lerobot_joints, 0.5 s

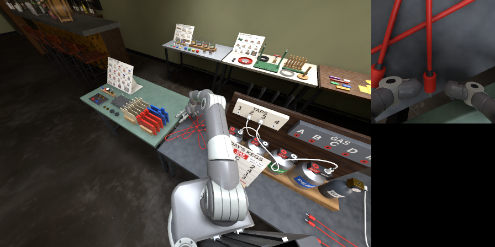R joints 13 74 15 54 -24 53 -119, 808 -56 780, 13 10 -99, -21 98 7, 28, tips 0 -27 158, 30 116 164, 0 24 160, -30 129 152. Torso joints 804. Base. Camera 13 141 1669, 62 -12 -77, -19 -98 0
{"j1.pos": 13.3, "j2.pos": 74.4, "j3.pos": 14.5, "j4.pos": 54.2, "j5.pos": -24.2, "j6.pos": 53.3, "j7.pos": -119.3, "grip.pos": 19, "thumb_x.pos": 0.0, "thumb_y.pos": -27.0, "thumb_z.pos": 157.5, "index_x.pos": 30.3, "index_y.pos": 116.2, "index_z.pos": 164.3, "middle_x.pos": 0.0, "middle_y.pos": 24.5, "middle_z.pos": 160.2, "ring_x.pos": -30.3, "ring_y.pos": 129.2, "ring_z.pos": 152.5, "t1.pos": 804.4, "forward.pos": 0.0, "left.pos": 0.0, "turn_left.pos": 0.0}

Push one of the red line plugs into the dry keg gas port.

{"j1.pos": 10.7, "j2.pos": 70.8, "j3.pos": 11.6, "j4.pos": 58.6, "j5.pos": -26.1, "j6.pos": 52.3, "j7.pos": -115.6, "grip.pos": 18, "thumb_x.pos": 0.0, "thumb_y.pos": -26.8, "thumb_z.pos": 157.7, "index_x.pos": 30.3, "index_y.pos": 125.0, "index_z.pos": 157.0, "middle_x.pos": 0.0, "middle_y.pos": 24.2, "middle_z.pos": 160.1, "ring_x.pos": -30.3, "ring_y.pos": 122.9, "ring_z.pos": 158.4, "t1.pos": 804.2, "forward.pos": 0.0, "left.pos": 0.0, "turn_left.pos": 0.0}
